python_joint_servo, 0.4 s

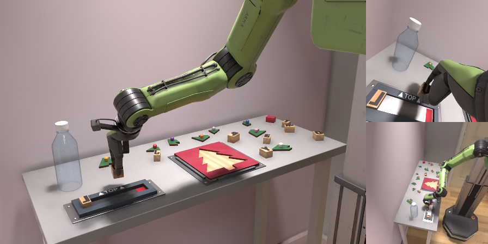R joints -15 41 100 -90 108, 327 -493 74, 7 -5 -100, -11 -99 5, 18, tips 15 24 124, 15 68 125, 6 44 63, -10 42 56. Torso joints 887. Base. Camera 560 349 491, -43 -84 -33, -89 46 -3
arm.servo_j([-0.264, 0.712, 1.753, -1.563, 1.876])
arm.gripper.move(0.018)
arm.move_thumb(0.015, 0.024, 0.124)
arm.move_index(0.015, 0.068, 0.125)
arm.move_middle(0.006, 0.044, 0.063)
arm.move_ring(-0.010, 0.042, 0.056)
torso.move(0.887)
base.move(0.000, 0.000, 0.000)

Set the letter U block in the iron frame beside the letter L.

arm.servo_j([-0.239, 0.706, 1.710, -1.518, 1.831])
arm.gripper.move(0.003)
arm.move_thumb(0.016, 0.036, 0.121)
arm.move_index(0.016, 0.055, 0.123)
